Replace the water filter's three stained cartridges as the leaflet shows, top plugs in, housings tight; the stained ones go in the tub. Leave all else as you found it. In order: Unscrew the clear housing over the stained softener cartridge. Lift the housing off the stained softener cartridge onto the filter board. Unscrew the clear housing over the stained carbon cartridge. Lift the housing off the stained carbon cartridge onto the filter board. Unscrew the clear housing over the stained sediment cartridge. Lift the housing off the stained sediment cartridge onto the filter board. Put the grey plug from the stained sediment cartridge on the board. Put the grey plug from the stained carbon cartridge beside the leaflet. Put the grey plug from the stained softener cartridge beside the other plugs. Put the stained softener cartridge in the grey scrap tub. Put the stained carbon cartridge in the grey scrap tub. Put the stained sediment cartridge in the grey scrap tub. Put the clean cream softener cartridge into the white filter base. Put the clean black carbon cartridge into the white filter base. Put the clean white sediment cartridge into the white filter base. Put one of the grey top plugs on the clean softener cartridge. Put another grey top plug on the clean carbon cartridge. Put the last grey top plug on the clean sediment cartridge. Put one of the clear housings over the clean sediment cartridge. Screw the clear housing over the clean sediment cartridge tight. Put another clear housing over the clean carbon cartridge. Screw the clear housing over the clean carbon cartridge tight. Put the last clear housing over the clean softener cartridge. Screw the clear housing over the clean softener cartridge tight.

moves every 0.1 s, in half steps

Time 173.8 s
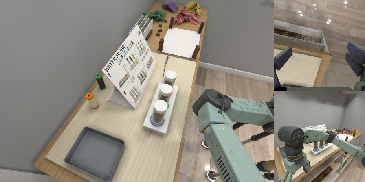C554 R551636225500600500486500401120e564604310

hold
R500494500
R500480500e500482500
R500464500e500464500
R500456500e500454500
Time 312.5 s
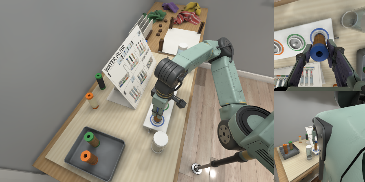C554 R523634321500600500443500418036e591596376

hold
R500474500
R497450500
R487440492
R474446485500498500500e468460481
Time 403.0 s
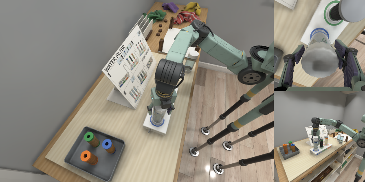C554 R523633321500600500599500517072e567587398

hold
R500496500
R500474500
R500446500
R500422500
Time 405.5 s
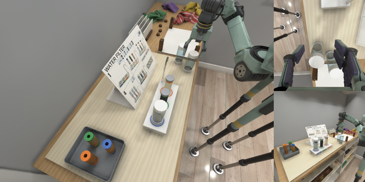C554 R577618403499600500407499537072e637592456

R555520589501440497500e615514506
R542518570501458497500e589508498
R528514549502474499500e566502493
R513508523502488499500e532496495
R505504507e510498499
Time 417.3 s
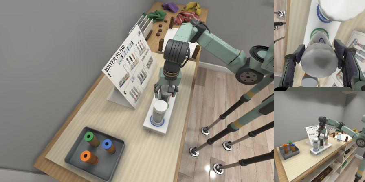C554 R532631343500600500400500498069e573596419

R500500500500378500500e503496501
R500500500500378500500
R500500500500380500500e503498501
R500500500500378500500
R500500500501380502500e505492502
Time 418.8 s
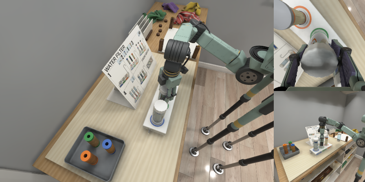C554 R532631343500600500542500409057e573596419

R499500498500508500500
R499500498500550500500
R499502498500594500500
R499502498500616500500
R499502498500620500500
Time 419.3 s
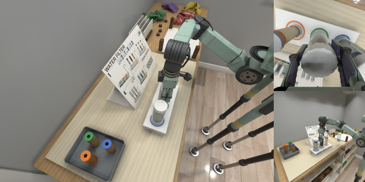C554 R532631343500600500477500403057e576591419

R500502500500626500500e517468500
R500502500500624500500e509484501
R500502500500620500500e498502501
R500502500500622500500e500500500
R500502500500622500500e500502500
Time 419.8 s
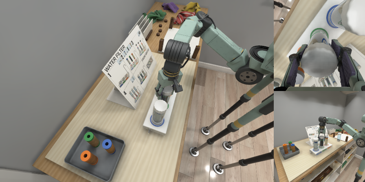C554 R532632343500600500402500480057e577587419

R500502500500620500500e503498501
R500502500500620500500e498504501
R500502500500622500500e503496501
R500502500500622500500e501502502
R502502499500620500500e501500502
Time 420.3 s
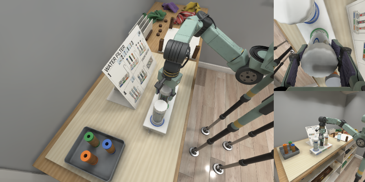C554 R532632343500600500438500578057e578587419

R502502499500622500500e498504501
R502502499500622500500e498506501
R502502499500624500500e500502500
R502502499500622500500e500500500
R502502499500620500500e503496501
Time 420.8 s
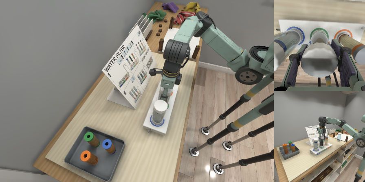C554 R532632343500600500543500591057e578587419

R502502499500620500500e498504501
R501502497500622500500e502496499
R501502497500612500500e498504501
R501502497500572500500e494512502
hold
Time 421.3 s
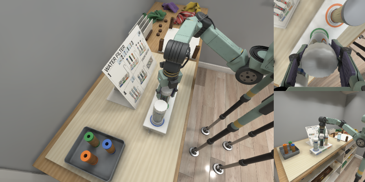C554 R532632343500600500597500525057e577588419

hold
hold
R501502497500500500512
hold
hold
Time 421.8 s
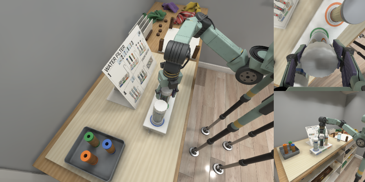C554 R532632343500600500597500524068e577588419

hold
hold
hold
R498500501500472500500
R500500500500426500500
R500500500500392500500
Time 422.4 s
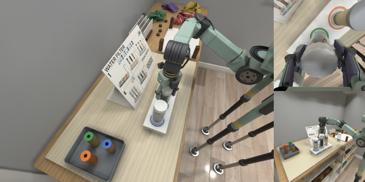C554 R532632343500600500588500548069e576591419

R500500500500382500500e481542500
R500500500500382500500e487528500
R500500500500378500500e496510499
R500500500500378500500e502496499
R500500500500378500500e500500500
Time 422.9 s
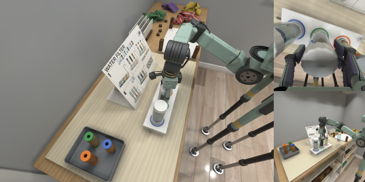C554 R532632343500600500497500600069e574596419

R500500500500380500500e498504501
R500500500500380500500e500498500
R500500500500382500500e500500500
R500500500500380500500e502496499
R500500500500378500500
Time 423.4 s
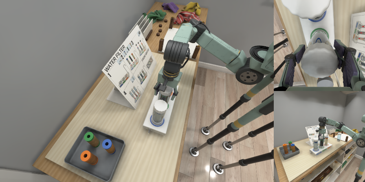C554 R532632343500600500409500541069e573596419

R500498500500380500500e500498500
R500500500500380500500e500500500
R500500500501378502500e504490501
R500500500500378500500
R500498500500380500500e500498500
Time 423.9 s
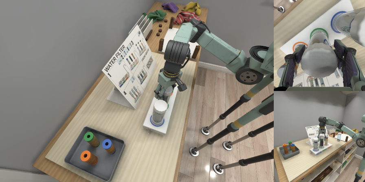C554 R532632343500600500423500436069e573596419

R500502500500380500500e501500502
R500500500500378500500e504492501
R500500500500380500500e500500500
R498500501500380500500e500502500
R500500500500406500479e504492501
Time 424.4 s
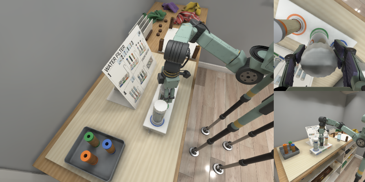C554 R532632343500600500523500403069e573596419

R500500500500454500500
hold
R500500500500498500500
hold
hold
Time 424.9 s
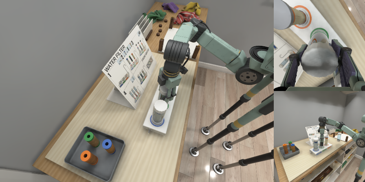C554 R532632343500600500543500410057e574595419

hold
hold
R501502497500528500500
R501502497500576500500
R501502497500610500500
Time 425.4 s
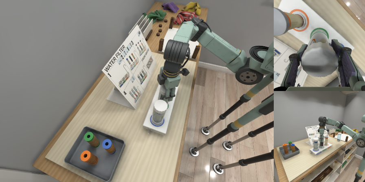C554 R532632343500600500519500402057e575593419

R501502497500620500500e522456501
R501502497500622500500e513476500
R499502498500622500500e506490500
R499502498500624500500e498504501
R499502498500622500500e502496499
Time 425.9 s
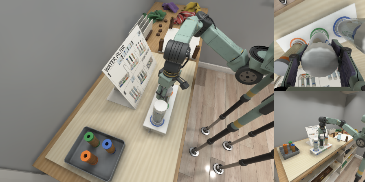C554 R532632343500600500421500439057e577588419

R499502498500622500500e500500500
R499502498500620500500e498504501
R499502498500622500500e498504501
R499502498500624500500e500500500
R499502498500624500500e500498500
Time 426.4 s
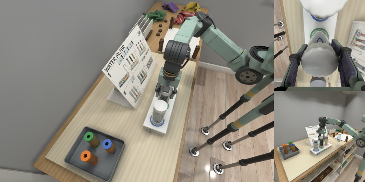C554 R532632343500600500410500545057e577588419

R499502498500620500500e498504501
R500502500500622500500e501502502
R500502500500622500500e501502502
R500502500500620500500e503496501
R500502500500620500500e498504501
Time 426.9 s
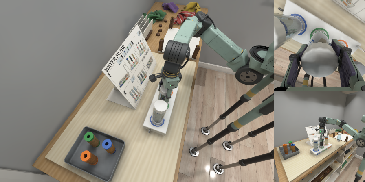C554 R532632343500600500499500600057e578587419

R500502500500622500500e503496501
R500502500500620500500e501502502
R500502500500624500500e501500502
R500502500500624500500e499506503
R502502499500594500500
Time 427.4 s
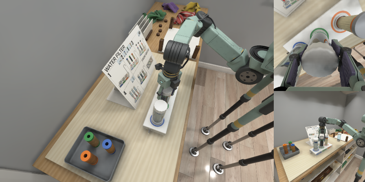C554 R532632343500600500590500544057e577587419

R502502499500548500500
hold
hold
R502502499500500500512
hold
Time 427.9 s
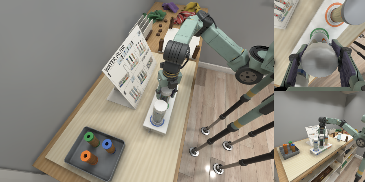C554 R532633343500600500597500524059e578586419

hold
hold
R498500501500490500500
R498500501500450500500
R500500500500408500500e482538502
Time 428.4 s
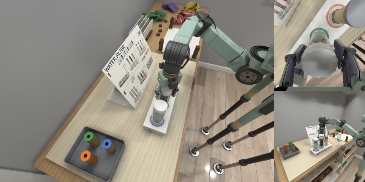C554 R532633343500600500593500538069e577588419

R500500500500384500500
R500500500500382500500
R500500500500378500500
R500500500500382500500e496510499
R500500500500382500500e497502499
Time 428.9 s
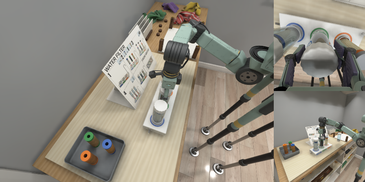C554 R532633343500600500510500600069e573596419

R500498500500382500500e502494499
R499500498500380500500
R500500500500378500500e502496499
R500502500500380500500
R500500500500380500500e503496501
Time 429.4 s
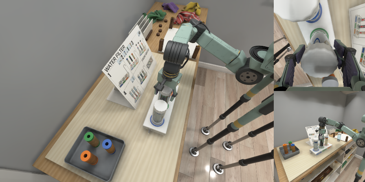C554 R532633343500600500416500554069e573597419

R500500500500380500500e500500500
R500498500500380500500e505492502
R502500499500382500500e503496501
R500500500500380500500e498504501
R500500500500380500500e501502502
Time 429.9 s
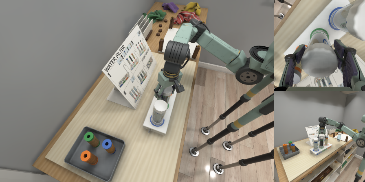C554 R532632343500600500414500450069e573596419

R500500500500380500500e501500502
R500500500500380500500e503494501
R500500500500382500500
R498500501500380500500e503498501
R500500500500390500479
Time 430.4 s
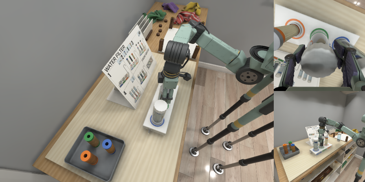C554 R532633343500600500506500400069e573597419

R500500500500432500500
R500500500500474500500
hold
hold
hold
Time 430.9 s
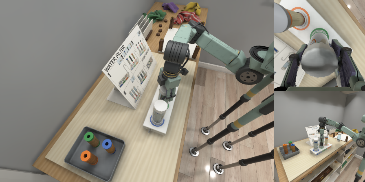C554 R532633343500600500536500407057e573598419

hold
hold
R499500498500508500500
R499500498500548500500e509480501
R499500498500590500500
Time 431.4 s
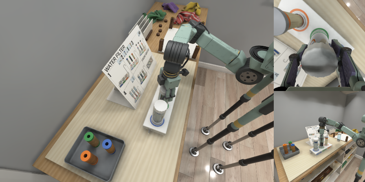C554 R532633343500600500522500403057e573596419

R500502500500612500500
R500502500500618500500
R499502498500616500500
R499502498500618500500e508484499
R499502498500618500500e504492499
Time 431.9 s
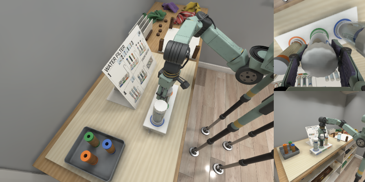C554 R532633343500600500426500433057e577588419

R500502500500618500500e500500500
R500502500500616500500e498504501
R500502500500618500500e496506499
R499502498500618500500e497502499
R499502498500616500500e500500500
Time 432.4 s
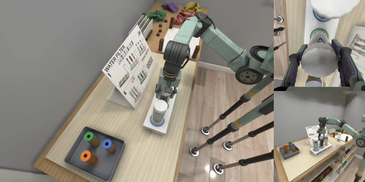C554 R532633343500600500405500533057e577588419

R500502500500620500500e500500500
R500502500500618500500e500500500
R500502500500616500500e500500500
R500502500500616500500e502498499
R500502500500618500500e498506501
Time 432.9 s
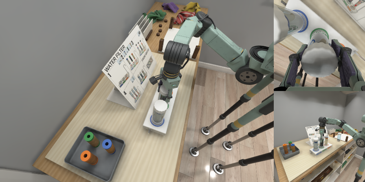C554 R532633343500600500484500599057e578588419

R500502500500620500500e500500500
R500502500500620500500e498502501
R502502499500616500500e503496501
R502502499498618501500e501502502
R500502500498610501500e501500502
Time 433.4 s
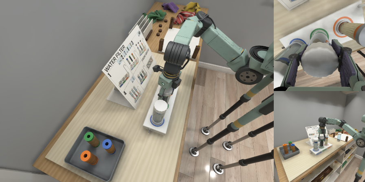C554 R531633343499600501579500562057e577588419

R501500497497574499500
R500500500499536498500
hold
hold
R500500500500506500515
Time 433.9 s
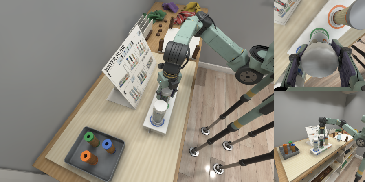C554 R532633343500600500594500535057e578587419

hold
hold
hold
hold
hold
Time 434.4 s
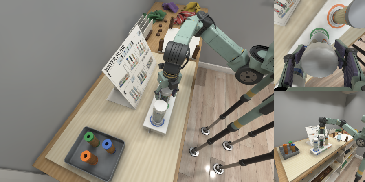C554 R532633343500600500595500532072e578587419

R500496500
R500474500
R500448500
R502424499500498500500
R503410503500496500500
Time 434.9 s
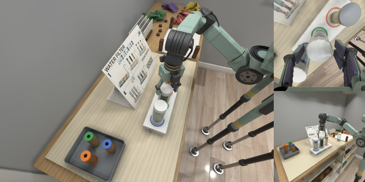C554 R532621343500600500594500533072e579583417

R510420516500486500500e513478495
R520442537500474500500e517494517
R536464566500460500500e528510549
R548480587500448500500e538526571
R553494596500436500500
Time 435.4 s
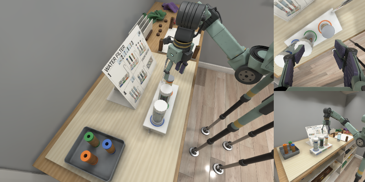C554 R540609358499600499578501562072e586582425

R554504597501428497500e553536577
R555510599501422497500e569522573
R553512600502418499500e591506571
R551512601502416499500e595506564
R547512600501414497500e598504554
